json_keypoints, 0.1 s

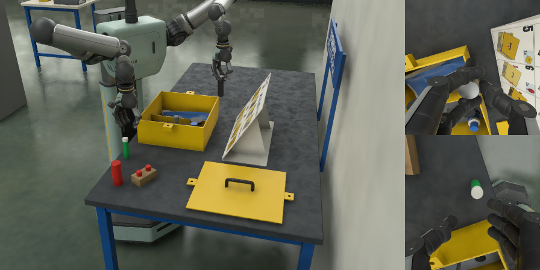R 430 -273 162, -1 0 -100, -95 -31 1, 41, tips 0 -30 145, 23 29 147, 0 29 147, -23 29 146. L 428 253 238, 1 -1 -100, 96 27 1, 24, tips 0 17 144, 23 6 142, 0 -25 147, -23 8 142. Base. Camera 1702 -969 912, -66 57 -49, 65 76 1
{"right": {"points": [432.2, -273.4, 281.8, 459.6, -263.5, 161.4, 401.3, -282.4, 162.2], "thumb": [0.0, -30.2, 145.1], "index": [23.0, 28.6, 146.6], "middle": [0.0, 28.8, 146.6], "ring": [-23.0, 28.7, 146.5]}, "left": {"points": [426.7, 254.0, 358.0, 448.8, 259.0, 238.2, 406.7, 247.3, 237.9], "thumb": [0.0, 16.6, 144.3], "index": [23.0, 5.8, 142.3], "middle": [0.0, -24.7, 146.7], "ring": [-23.0, 8.4, 142.4]}, "base": [0.0, 0.0, 0.000]}

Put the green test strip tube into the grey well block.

{"right": {"points": [430.3, -290.8, 266.3, 457.6, -281.6, 145.8, 399.0, -301.2, 146.9], "thumb": [0.0, -30.7, 145.2], "index": [23.0, 29.4, 147.1], "middle": [0.0, 28.8, 147.0], "ring": [-23.0, 28.6, 147.0]}, "left": {"points": [426.8, 254.5, 358.3, 441.8, 257.4, 238.4, 414.1, 249.7, 238.3], "thumb": [0.0, 4.2, 139.1], "index": [23.0, 5.5, 142.4], "middle": [0.0, -3.4, 139.1], "ring": [-23.0, 8.1, 142.4]}, "base": [0.1, 0.2, 0.000]}
